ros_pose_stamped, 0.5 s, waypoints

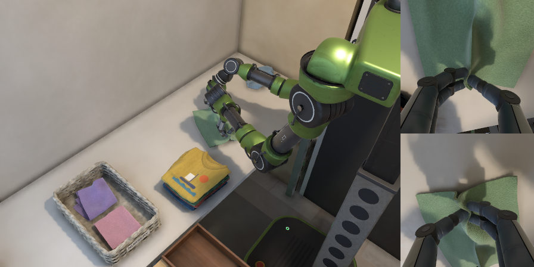R 647 -102 861, 2 3 -100, -64 -77 -3, 0, tips 0 -7 142, 12 8 144, -12 7 144. L 499 -3 861, 3 5 -100, -54 -84 -5, 0, tips 0 8 142, 12 -7 144, -12 -8 145. Base. Camera -140 978 2050, 44 -54 -72, -77 -64 1
right_pose: {position: {x: 0.6472, y: -0.1024, z: 0.8611}, orientation: {x: -0.940, y: 0.341, z: -0.004, w: 0.017}}
right_gripper: {position: 0.0000}
right_thumb: {thumb_x: 0.0000, thumb_y: -0.0065, thumb_z: 0.1420}
right_index: {index_x: 0.0115, index_y: 0.0075, index_z: 0.1444}
right_middle: {middle_x: -0.0115, middle_y: 0.0075, middle_z: 0.1442}
left_pose: {position: {x: 0.4986, y: -0.0030, z: 0.8613}, orientation: {x: -0.959, y: 0.282, z: -0.007, w: 0.026}}
left_gripper: {position: 0.0000}
left_thumb: {thumb_x: 0.0000, thumb_y: 0.0084, thumb_z: 0.1423}
left_index: {index_x: 0.0115, index_y: -0.0071, index_z: 0.1442}
left_middle: {middle_x: -0.0115, middle_y: -0.0082, middle_z: 0.1446}
base: {forward: 0.0000, left: 0.0000, turn_left: 0.000}

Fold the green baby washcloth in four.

right_pose: {position: {x: 0.6597, y: -0.0918, z: 0.9154}, orientation: {x: -0.950, y: 0.298, z: -0.024, w: 0.086}}
right_thumb: {thumb_x: 0.0000, thumb_y: 0.0160, thumb_z: 0.1281}
right_index: {index_x: 0.0115, index_y: -0.0113, index_z: 0.1345}
right_middle: {middle_x: -0.0115, middle_y: -0.0108, middle_z: 0.1352}
left_pose: {position: {x: 0.5046, y: 0.0159, z: 0.9152}, orientation: {x: -0.951, y: 0.294, z: -0.032, w: 0.092}}
left_gripper: {position: 0.0001}
left_thumb: {thumb_x: 0.0000, thumb_y: -0.0154, thumb_z: 0.1276}
left_index: {index_x: 0.0115, index_y: 0.0117, index_z: 0.1343}
left_middle: {middle_x: -0.0115, middle_y: 0.0115, middle_z: 0.1347}
base: {forward: 0.0000, left: -0.0001, turn_left: 0.000}
